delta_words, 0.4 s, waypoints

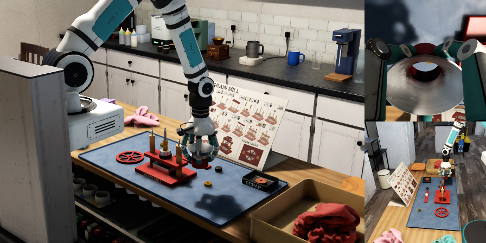R 63 656 1476, 0 100 0, 13 0 99, 53, tips 0 -33 147, 31 -10 146, 20 28 146, -21 29 147, -33 -10 146. Base. Camera 804, 0 34 94, 100 0 0

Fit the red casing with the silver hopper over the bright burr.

R left 42 up 74 away 49 tipaway 0 close 14t500510497i488504496m492490496r508489495l512503496
